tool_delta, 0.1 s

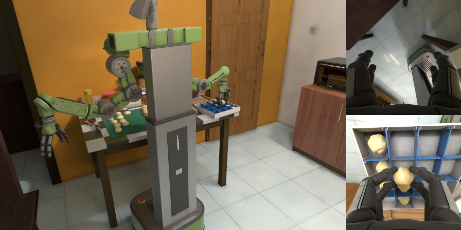R 385 679 1861, 0 100 0, -85 -1 -53, 23, tips 19 -20 146, 18 20 146, -18 20 147, -18 -21 147. L -642 615 1092, 0 100 0, 21 0 98, 126, tips 18 74 147, 18 -74 147, -18 -74 147, -18 74 147. Base. Camera 754, -2 39 92, 100 4 0

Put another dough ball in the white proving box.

R500499500501500500498t500502500i500499499m500498499r500501500 L500500500 B500500500
